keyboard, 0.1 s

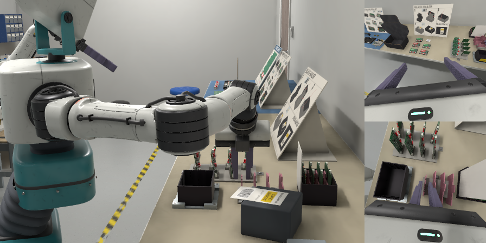R 146 401 1122, 6 88 47, 99 0 -12, 20. L -252 158 1570, 76 61 20, 25 0 -97, 128. Base. Camera 474, -1 22 97, 100 2 0

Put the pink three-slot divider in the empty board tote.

R> a1 f7 w1
